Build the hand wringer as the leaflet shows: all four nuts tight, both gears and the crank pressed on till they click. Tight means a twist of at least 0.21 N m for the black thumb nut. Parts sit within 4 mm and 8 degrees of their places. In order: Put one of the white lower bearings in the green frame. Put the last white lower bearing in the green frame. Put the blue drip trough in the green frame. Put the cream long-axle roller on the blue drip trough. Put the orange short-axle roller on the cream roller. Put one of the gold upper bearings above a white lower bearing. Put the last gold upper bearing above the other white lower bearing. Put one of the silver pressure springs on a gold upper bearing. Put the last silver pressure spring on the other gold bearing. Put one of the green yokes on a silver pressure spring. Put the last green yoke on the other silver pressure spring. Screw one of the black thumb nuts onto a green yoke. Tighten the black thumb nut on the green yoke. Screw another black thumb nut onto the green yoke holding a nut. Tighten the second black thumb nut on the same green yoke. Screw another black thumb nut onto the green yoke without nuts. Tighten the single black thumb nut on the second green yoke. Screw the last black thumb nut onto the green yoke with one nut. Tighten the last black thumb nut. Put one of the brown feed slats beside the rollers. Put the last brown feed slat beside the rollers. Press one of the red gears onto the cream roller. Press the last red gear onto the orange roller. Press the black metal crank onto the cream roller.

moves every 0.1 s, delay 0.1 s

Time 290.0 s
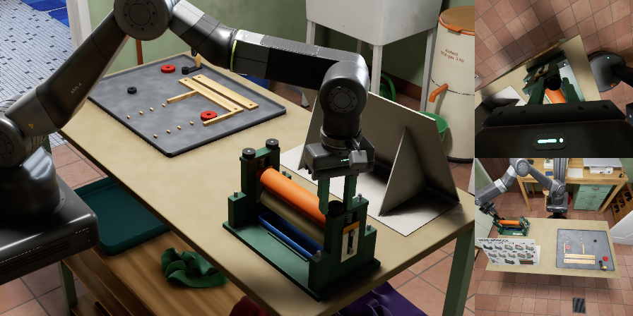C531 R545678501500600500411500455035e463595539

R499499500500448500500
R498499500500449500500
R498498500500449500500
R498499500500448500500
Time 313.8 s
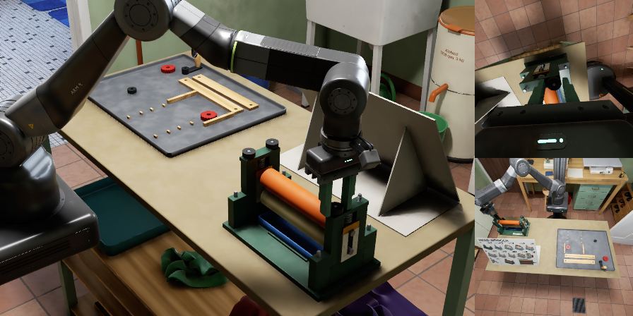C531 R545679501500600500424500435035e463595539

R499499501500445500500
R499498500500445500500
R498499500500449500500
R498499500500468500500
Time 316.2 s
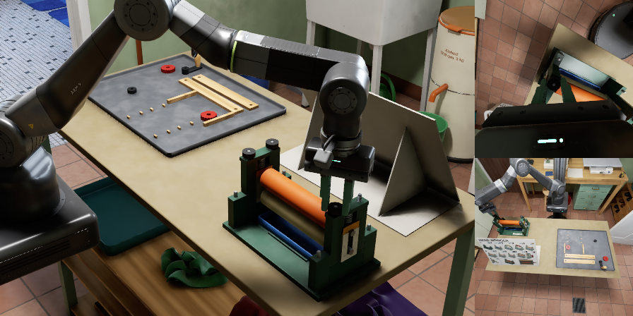C531 R545679501500600500416500554026e463595539

R499499501500552500500
R498499500500543500500
R497499500500532500500
R498499501500523500500
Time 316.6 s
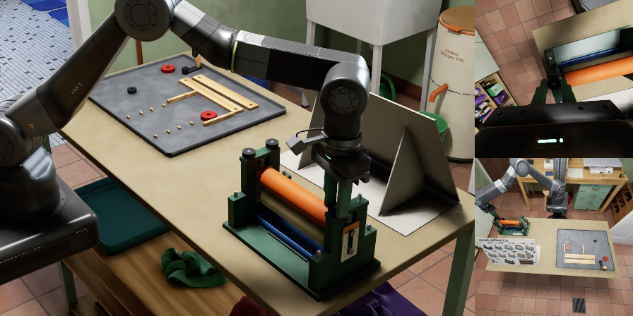C531 R545679501500600500464500593027e463595539

R498499501500517500500
hold
R498499501501503500500
hold
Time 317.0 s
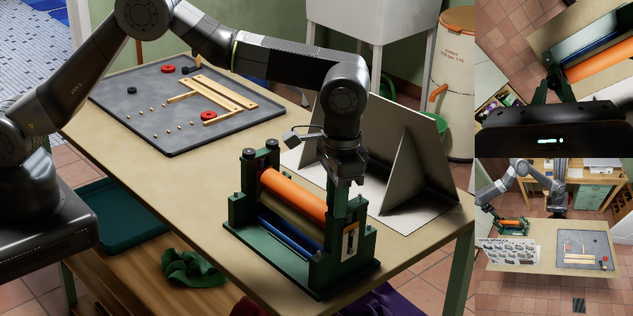C531 R545679501500600500478500597027e463595539

R498499501500501500500
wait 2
R498499501500507500500
R498499501500513500500
R498499501500510500500
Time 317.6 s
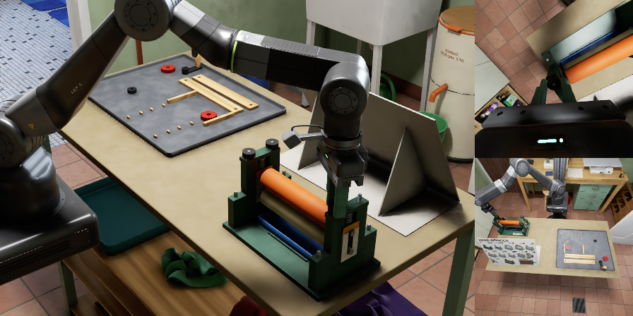C531 R545679501500600500484500599027e463595539

hold
hold
R498499501501507500500
R498499501501513500500
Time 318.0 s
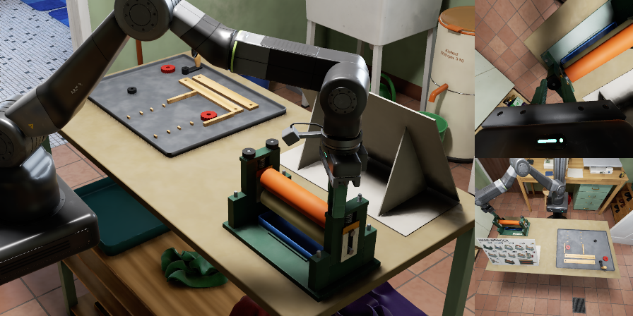C531 R545679501500600500491500600026e463595539

R498499501500510500500
hold
hold
R499499501500500500510
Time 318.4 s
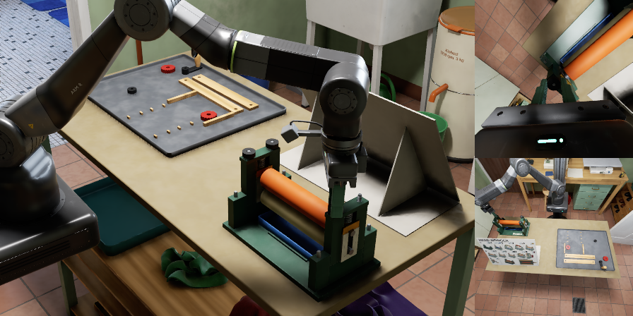C531 R545679501500600500502500600026e463595539

R499499501500500500509
hold
hold
R498499500500497500500
R498499500500478500500
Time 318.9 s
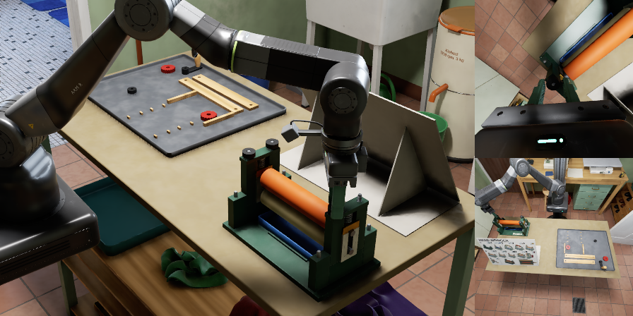C531 R545679501500600500502500600035e464595539

R498499500500458500500
R499499500500449500500
R499498500501448499500
R499498500501448500500
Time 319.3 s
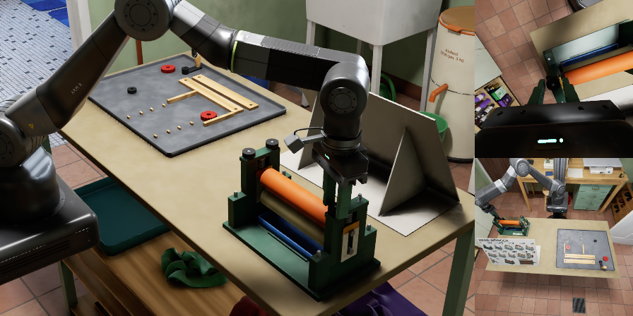C531 R545679501500600500444500583035e463595539

R498499500500448500500
R498500501500447500500
R498499500500447499500
R499498500500448499500
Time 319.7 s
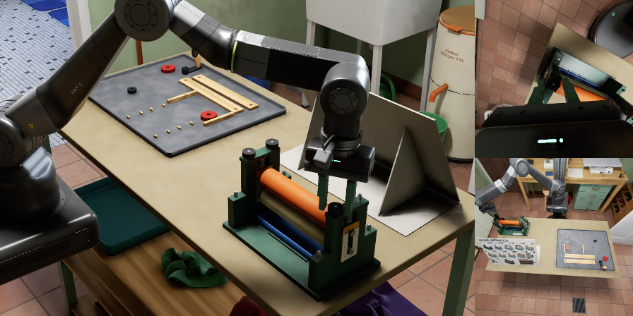C531 R545679501500600500402500518035e463595539

R499498500500452500500
R499499500500470500500
R498500500500489500500
R498499500
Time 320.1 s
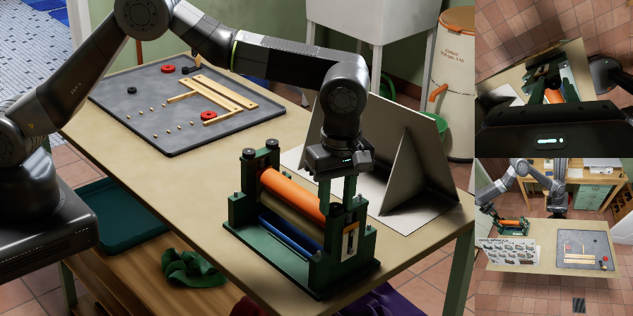C531 R545679501500600500407500463035e463595539

R499498501500500500465
R499499501
hold
R498499500
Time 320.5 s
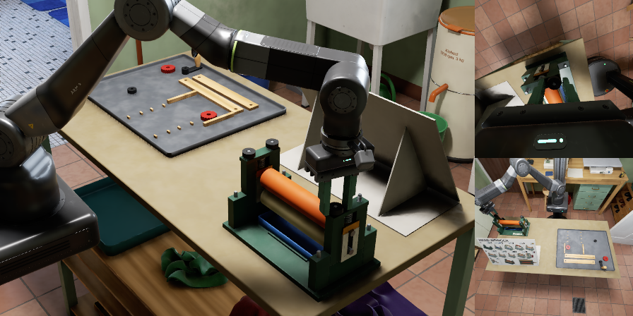C531 R545679501500600500407500462035e463595539

hold
hold
R499499500500504500500
R499499500500520500500
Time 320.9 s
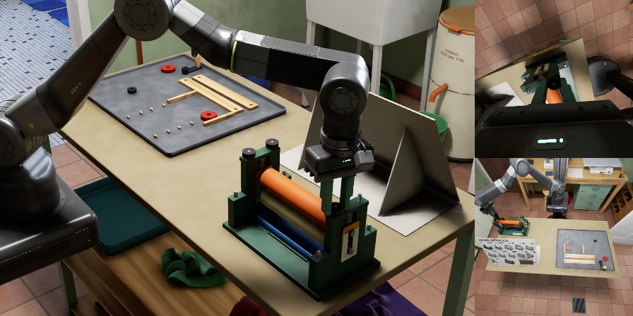C531 R545679501500600500407500464026e463595539

R499499500500538500500
R499499500500548500500
R498499500500549500500
R498499501500548500500
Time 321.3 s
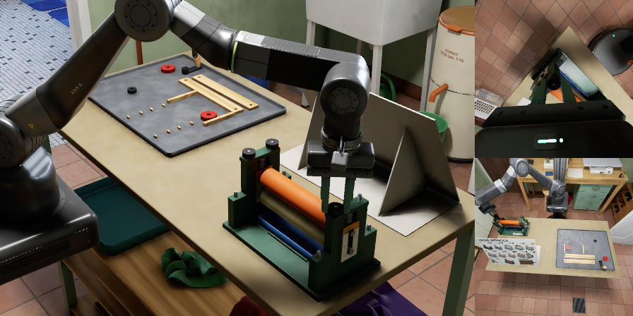C531 R545679501500600500403499525027e464596539

R498499501500549500500
R498499500499549500500
R498499500499548500500
R498499501500541500500
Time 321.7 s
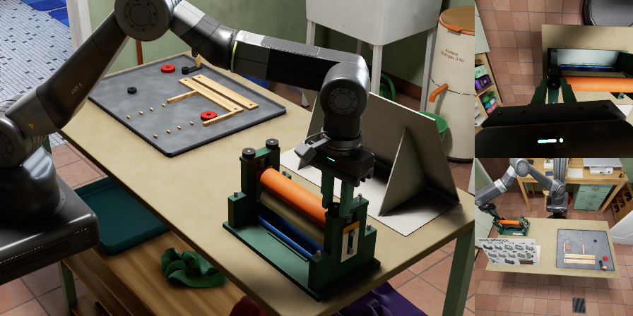C531 R545679501500600500444500583027e463595539

R498499501500531500500
R498499501500522500500
R498499501500516500500
R498499501501509500500
